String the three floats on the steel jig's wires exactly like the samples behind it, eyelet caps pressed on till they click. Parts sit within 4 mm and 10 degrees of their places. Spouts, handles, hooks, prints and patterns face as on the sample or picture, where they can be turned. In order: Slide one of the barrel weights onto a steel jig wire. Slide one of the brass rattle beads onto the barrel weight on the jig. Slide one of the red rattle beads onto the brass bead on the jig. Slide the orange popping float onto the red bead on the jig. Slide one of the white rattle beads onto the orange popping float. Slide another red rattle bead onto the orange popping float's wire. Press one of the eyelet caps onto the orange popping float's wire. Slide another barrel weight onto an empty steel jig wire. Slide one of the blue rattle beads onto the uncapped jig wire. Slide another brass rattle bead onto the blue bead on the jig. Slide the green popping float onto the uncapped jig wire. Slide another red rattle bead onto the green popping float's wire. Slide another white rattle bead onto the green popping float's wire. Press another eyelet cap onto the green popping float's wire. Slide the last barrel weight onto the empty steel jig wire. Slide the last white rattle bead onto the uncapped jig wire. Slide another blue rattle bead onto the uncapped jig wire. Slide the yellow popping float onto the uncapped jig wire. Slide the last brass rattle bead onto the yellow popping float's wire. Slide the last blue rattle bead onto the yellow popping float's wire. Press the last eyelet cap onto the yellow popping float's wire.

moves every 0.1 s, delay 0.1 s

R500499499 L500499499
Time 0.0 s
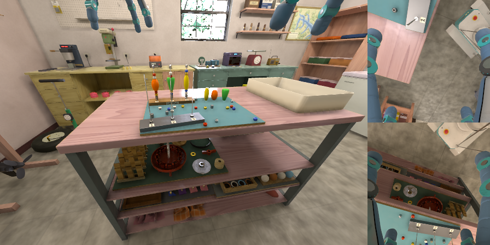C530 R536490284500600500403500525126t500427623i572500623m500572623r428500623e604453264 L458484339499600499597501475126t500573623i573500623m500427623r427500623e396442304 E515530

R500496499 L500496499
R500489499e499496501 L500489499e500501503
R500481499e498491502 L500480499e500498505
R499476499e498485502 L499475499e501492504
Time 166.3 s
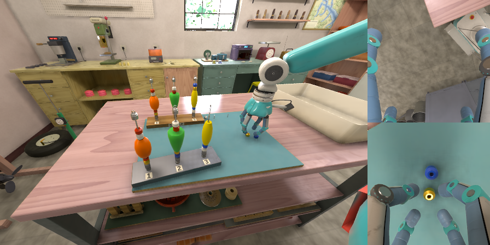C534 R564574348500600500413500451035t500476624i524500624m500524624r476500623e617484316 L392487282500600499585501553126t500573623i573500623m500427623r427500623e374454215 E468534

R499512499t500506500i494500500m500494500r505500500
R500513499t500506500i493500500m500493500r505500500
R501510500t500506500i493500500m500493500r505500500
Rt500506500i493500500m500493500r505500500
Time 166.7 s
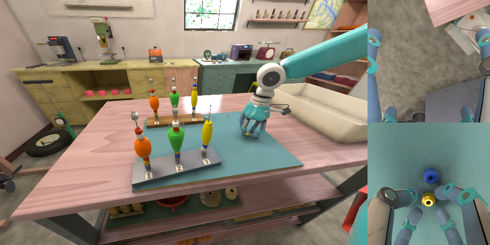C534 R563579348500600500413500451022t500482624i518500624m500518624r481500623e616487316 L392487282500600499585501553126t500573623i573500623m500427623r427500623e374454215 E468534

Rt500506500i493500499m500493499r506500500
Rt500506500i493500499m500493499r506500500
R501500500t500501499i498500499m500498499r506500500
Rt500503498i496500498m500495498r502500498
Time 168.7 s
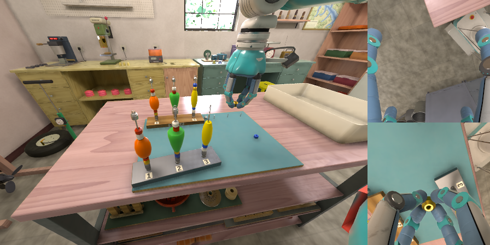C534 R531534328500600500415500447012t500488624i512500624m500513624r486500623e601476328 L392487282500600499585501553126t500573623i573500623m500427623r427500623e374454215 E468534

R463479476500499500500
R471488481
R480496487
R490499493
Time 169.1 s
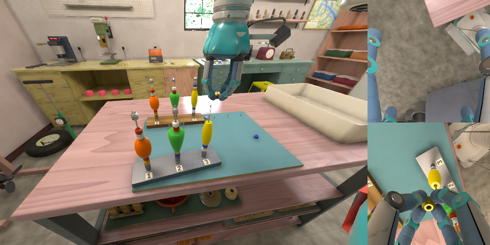C534 R516527319500600500416500446012t500488624i512500624m500513624r486500623e586479334 L392487282500600499585501553126t500573623i573500623m500427623r427500623e374454215 E468534

hold
hold
R501499499
R501500499
R501503499
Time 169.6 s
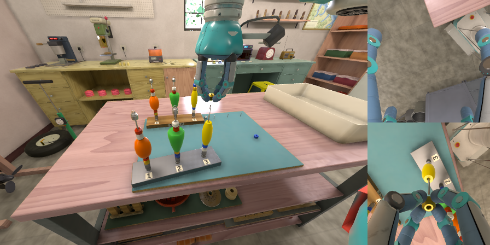C534 R515527318500600500416500446012t500488624i512500624m500513624r486500623e585479334 L392487282500600499585501553126t500573623i573500623m500427623r427500623e374454215 E468534

R502506498
R502507498
R501508499
R500510499
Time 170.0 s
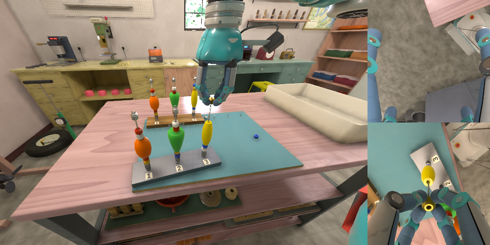C534 R515530318500600500416500446012t500488624i512500624m500513624r486500623e586481334 L392487282500600499585501553126t500573623i573500623m500427623r427500623e374454215 E468534

R500512499
R501516499
R501518500
R500517499
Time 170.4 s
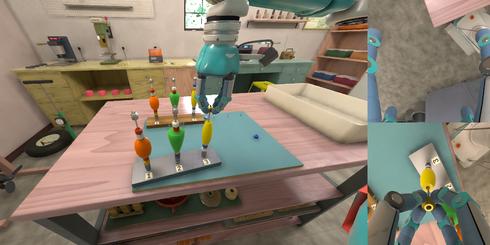C534 R515537318500600500416500446012t500488624i512500624m500513624r486500623e586485333 L392487282500600499585500553126t500573623i573500623m500427623r427500623e374454215 E468534

R500513499
R501506499
R501501499
hold
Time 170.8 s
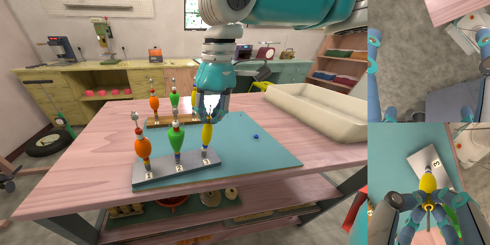C534 R515542318500600500416500446012t500488624i512500624m500513624r486500623e586487332 L392487282500600499585501553126t500573623i573500623m500427623r427500623e374454215 E468534

hold
R500499499t500501500i498500499m500498499r501500500
R500498500t500501500i500500501m500499500r501500500
R501491500t500498500i502500500m500502500r498500500
R501481500t500497500i503500500m500503500r497500500
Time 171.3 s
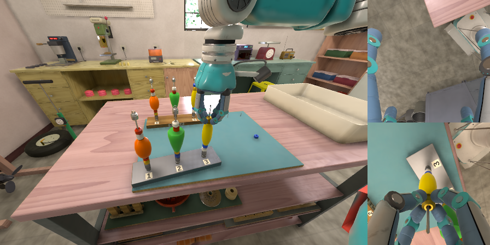C534 R515542318500600500416500446013t500487624i513500625m500514625r485500624e586487333 L392487282500600499585501553126t500573623i573500623m500427623r427500623e374454215 E468534

R501472499t500496499i504500499m500504499r495500499
R502467500t500492499i508500499m500508499r492500499
R508472503r494500500
R515481506m500505500r497500501
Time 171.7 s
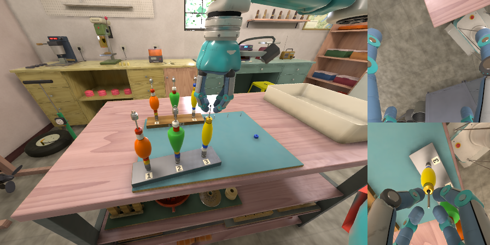C534 R516530319500600500416500446024t500482623i518500624m500519624r480500623e587480333 L392487282500600499585500553126t500573623i573500623m500427623r427500623e374454215 E468534

R524492511m500502500
R532502515
R538512517
R540519518
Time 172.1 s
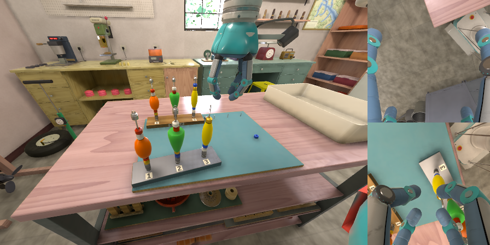C534 R525528323500600500416500446030t500478623i522500623m500522624r478500624e597476330 L392487282500600499585500553126t500573623i573500623m500427623r427500623e374454215 E468534

R540524518e535489478
R539528518e530488479
R537530517e522494482
R535531517
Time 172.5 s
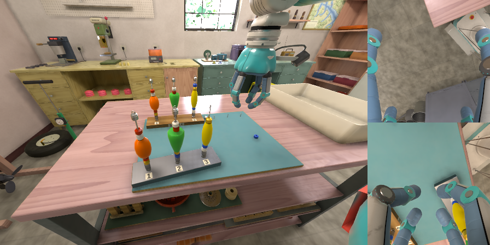C534 R544540332500600500416500446030t500478623i522500623m500522624r478500624e615471318 L392487282500600499585500553126t500573623i573500623m500427623r427500623e373454215 E468534

R534533516
R533534515
R532536514
R530537514
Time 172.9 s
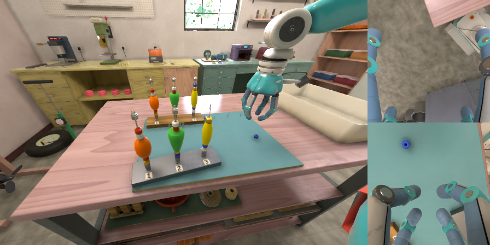C534 R558555339500600500416500446030t500478623i522500623m500522624r478500624e620472314 L392487282500600499585500553126t500573623i573500623m500427623r427500623e374454215 E468534

R526537512
R522533510
R516526507
R510518504
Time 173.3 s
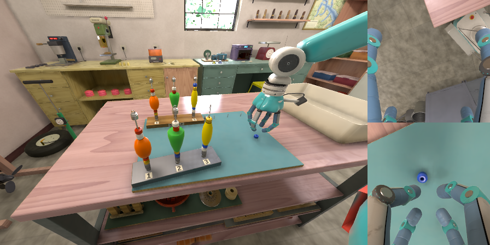C534 R569571345500600500416500446030t500478623i522500623m500522624r478500624e620478313 L392487282500600499585500553126t500573623i573500623m500427623r427500623e374454215 E468534

R505508501
R502501500
hold
hold
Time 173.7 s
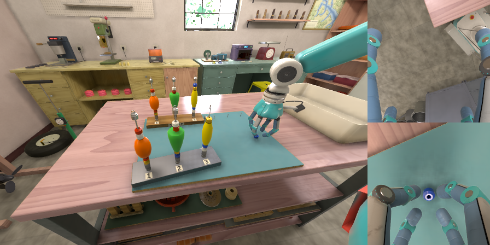C534 R571574346500600500416500446030t500478623i522500623m500522624r478500624e620479313 L392487282500600499585501553126t500573623i573500623m500427623r427500623e374454215 E468534

hold
hold
hold
R499499500
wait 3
R500506499t500505500i494500500m500494500r506500500
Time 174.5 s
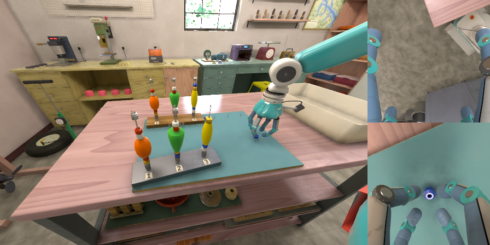C534 R571574346500600500416500446030t500478623i522500623m500522624r478500624e620479313 L392487282500600499585501553126t500573623i573500623m500427623r427500623e374454215 E468534

R500513499
R501513499t500505500m500494500r507500500
R501509499t500505500i494500499m500494499r507500499
R501504499t500505500i494500499m500494499r507500499
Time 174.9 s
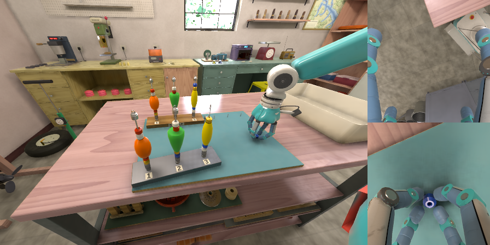C534 R571579346500600500416500446020t500483623i517500623m500517624r484500624e619483313 L392487282500600499585501553126t500573623i573500623m500427623r427500623e374454215 E468534

Rt500505500i495500500m500494500r507500500
Rt500505500i500500501m500495500r501500500
Rt500501499i498500499m500498499r503500498
R501496499
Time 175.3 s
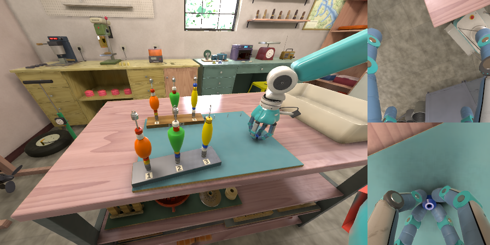C534 R571580346500600500416500446012t500487624i514500624m500513624r487500624e619483313 L392487282500600499585500553126t500573623i573500623m500427623r427500623e374454215 E468534

R500492499i497500498
R497485498
R493480496r502500499
R487472493i498500499
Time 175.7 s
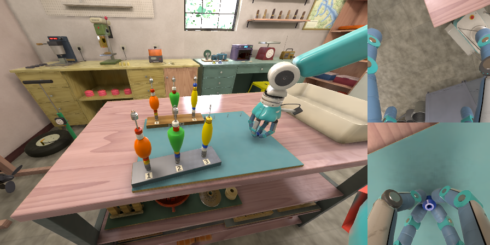C534 R570576345500600500416500446013t500487623i514500623m500514623r487500623e620481313 L392487282500600499585501553126t500573623i573500623m500427623r427500623e374454215 E468534

R480465490
R475460488
R472460486
R470460485
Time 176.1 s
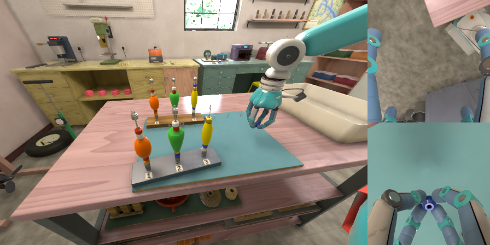C534 R559559340500600500416500446013t500487623i514500623m500514623r487500623e619474314 L392487282500600499585501553126t500573623i573500623m500427623r427500623e374454215 E468534

R468462484
R466463484
R465465483e483499515 Le500499500
R464467482
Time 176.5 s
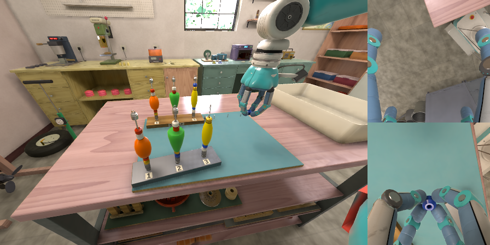C534 R544543333500600500416500446013t500487623i514500623m500514623r487500623e614473319 L392487282500600499585501553126t500573623i573500623m500427623r427500623e374454215 E468534

R464468482
R462470481
R461473480
R462480481
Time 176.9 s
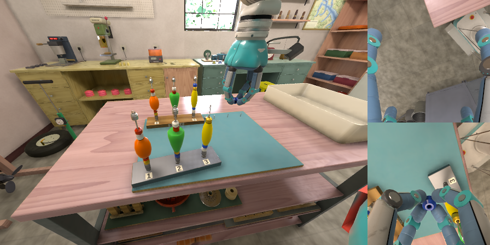C534 R530532326500600500416500446013t500487623i514500623m500514623r487500623e604475326 L392487282500600499585501553126t500573623i573500623m500427623r427500623e374454215 E468534

R464486482
R472492485
R481497489
R491499495
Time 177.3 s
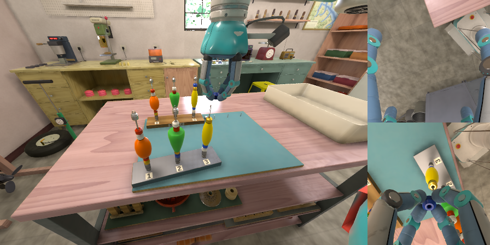C534 R516527319500600500416500446013t500487623i514500623m500514623r487500623e588479333 L392487282500600499585501553126t500573623i573500623m500427623r427500623e374454215 E468534

R498499498
hold
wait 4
R501500499
hold
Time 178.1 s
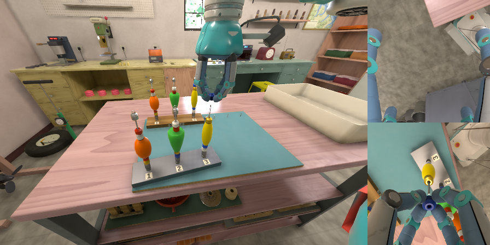C534 R515527318500600500416500446013t500487623i514500623m500514623r487500623e585479334 L392487282500600499585501553126t500573623i573500623m500427623r427500623e374454215 E468534

hold
hold
R501502500
R501506500
R501508499
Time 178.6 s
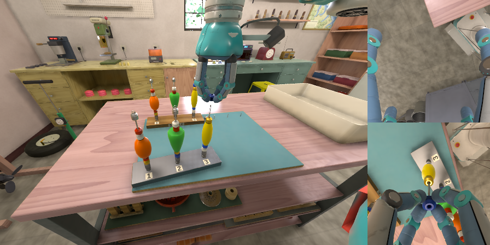C534 R515528318500600500416500446013t500487623i514500623m500514623r487500623e585480334 L392487282500600499585500553126t500573623i573500623m500427623r427500623e374454215 E468534

R500508499
R500511499
R500515499
R501516499
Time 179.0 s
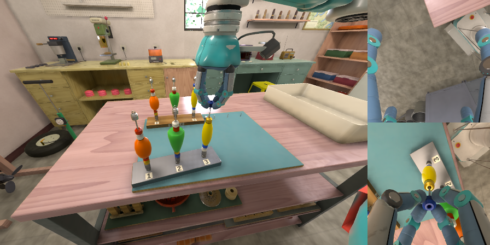C534 R515534318500600500416500446013t500487623i514500623m500514623r487500623e586483333 L392487282500600499585500553126t500573623i573500623m500427623r427500623e374454215 E468534

R501513499
R500507499
hold
hold
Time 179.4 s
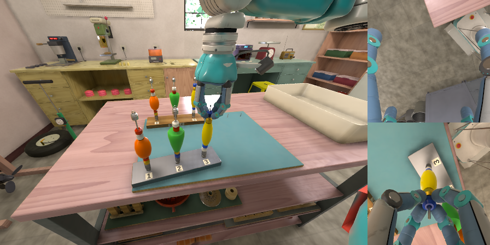C534 R515538318500600500416500446013t500487623i514500623m500514623r487500623e586486333 L392487282500600499585501553126t500573623i573500623m500427623r427500623e374454215 E468534

hold
Ri499500499m500499499r501500499
Rt500501500i499500500m500499500r501500500
R501490499t500498500i502500500m500502500r498500500
R501481500501499501500t500497500i503500500m500503500r497500500
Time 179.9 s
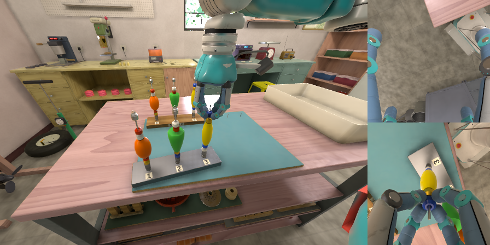C534 R515537318500600500416500446014t500487623i515500623m500514624r487500624e586485333 L392487282500600499585501553126t500573623i573500623m500427623r427500623e374454215 E468534

R502475503501497503500t500495500i504500500m500504500r496500500
R503476507501495506500t500494500i505500500m500506500r493500500
R506485515501495507500
R509497525501495507500i503500500
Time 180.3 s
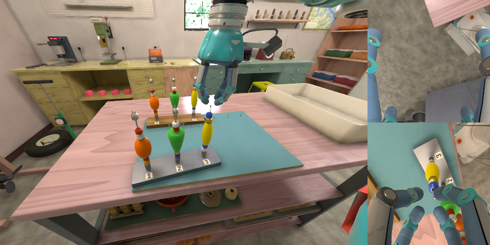C534 R516529321494600501419496442023t500481623i518500623m500518623r482500623e589480333 L392487282500600499585500553126t500573623i573500623m500427623r427500623e374454215 E468534

R511509534501494508500r498500500
R513519540501494508500
R513526543501494507500
R513529542501494507500
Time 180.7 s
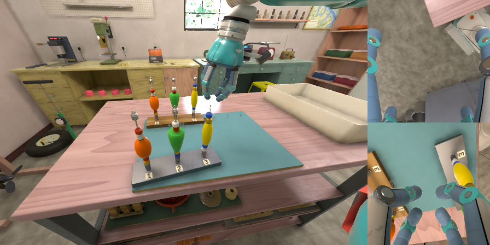C534 R521536339482598501426487434028t500480623i521500623m500521623r479500623e602480327 L392487282500600499585500553126t500573623i573500623m500427623r427500623e374454215 E468534

R512531541501494508500
R511532540500494508500
R510533539500494505500
R509534539501495503500
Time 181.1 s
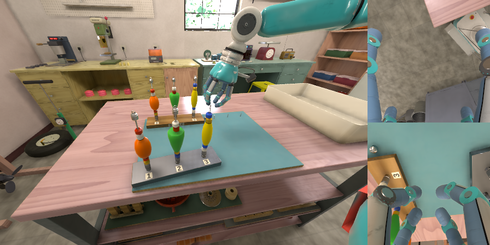C534 R525549355472596499433480429028t500479623i521500623m500521623r479500623e604485325 L392487282500600499585500553126t500573623i573500623m500427623r427500623e374454215 E468534

R507535538501495502500
R506534537501494500500
R505533535500494500500
R504530532500494500500
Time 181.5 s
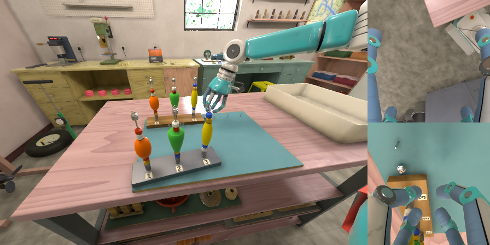C534 R528566373470595496440478423028t500479623i521500623m500521623r479500623e594497327 L392487282500600499585501553126t500573623i573500623m500427623r427500623e374454215 E468534

R502524524501496500500
R501516516501497500500
R501507508
hold
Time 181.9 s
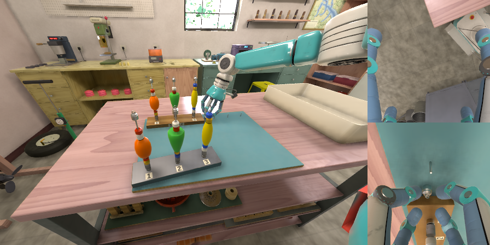C534 R528574381470595495444478420028t500479623i521500623m500521623r479500623e586501328 L392487282500600499585501553126t500573623i573500623m500427623r427500623e374454215 E468534

hold
hold
R501501499t500504500i496500500m500495500r505500500
R500504499i495500500
R499506498t500505500
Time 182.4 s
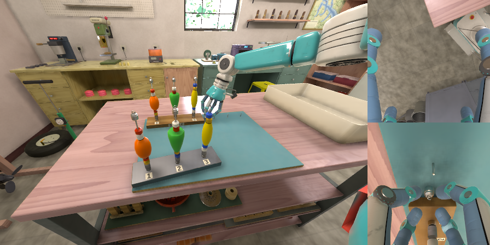C534 R528574381471595495444479420027t500480623i520500623m500520624r480500623e586502328 L392487282500600499585500553126t500573623i573500623m500427623r427500623e374454215 E468534

R498507498t500501500i497500499m500497499r503500499
R498507499t500501501i499500500r501500500
R499506499501500499500t500501500i499500500m500499500
R501503499501500494500t500501500e494496503
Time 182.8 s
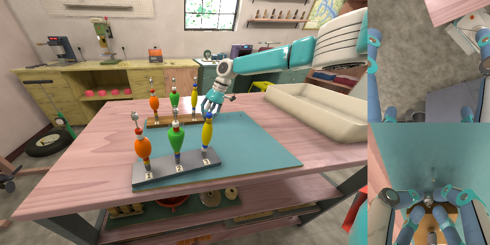C534 R527578381471596495444479420018t500484623i516500623m500515623r484500623e584504328 L392487282500600499585501553126t500573623i573500623m500427623r427500623e374454215 E468534

R504501500502500489500
R505499501502500487500
R504499499502500487500
R505499500502500487500
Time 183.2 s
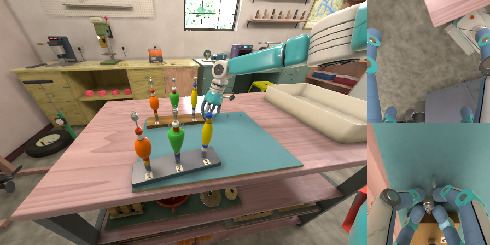C534 R529580381486599498441490420017t500485623i515500623m500516624r484500623e580501330 L392487282500600499585501553126t500573623i573500623m500427623r427500623e374454215 E468534

R505499500502500488500
R503498500502500492500
R501498499
hold
